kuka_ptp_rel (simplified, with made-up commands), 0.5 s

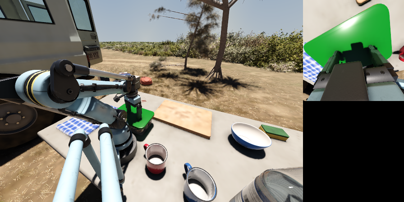R joints -56 -37 112 0 90 28, 103 149 100, 0 0 -100, 46 -89 0, 92. Camera 31 -356 489, 30 80 -52, 94 -35 0

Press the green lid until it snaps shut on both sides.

PTP_REL {A1 1.02, A2 -3.23, A3 -11.41, A4 0.11, A5 -0.06, A6 -0.89}
GRIP(92.3)
